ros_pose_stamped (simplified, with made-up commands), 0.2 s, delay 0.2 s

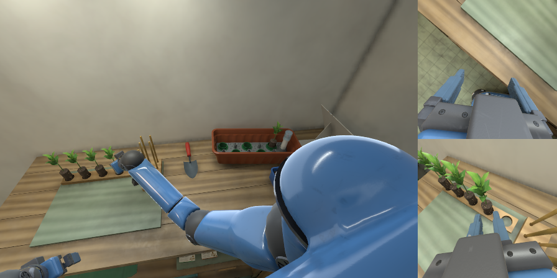R 747 -64 160, 75 16 -64, 20 -98 0, 25. L 469 221 148, 43 0 -91, 0 -100 0, 94. Base. Camera 95 -51 792, 57 -46 -68, -62 -78 0
right_pose: {position: {x: 0.7472, y: -0.0636, z: 0.1604}, orientation: {x: -0.902, y: -0.093, z: -0.419, w: 0.044}}
right_gripper: {position: 0.0249}
left_pose: {position: {x: 0.4689, y: 0.2212, z: 0.1476}, orientation: {x: 0.976, y: -0.001, z: 0.218, w: 0.000}}
left_gripper: {position: 0.0940}
base: {forward: 0.0000, left: 0.0000, turn_left: 0.000}

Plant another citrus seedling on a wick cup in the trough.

right_pose: {position: {x: 0.7833, y: -0.0491, z: 0.1451}, orientation: {x: -0.898, y: -0.118, z: -0.420, w: 0.058}}
left_pose: {position: {x: 0.4689, y: 0.2211, z: 0.1476}, orientation: {x: 0.976, y: -0.001, z: 0.218, w: 0.001}}
base: {forward: 0.0000, left: -0.0001, turn_left: 0.000}
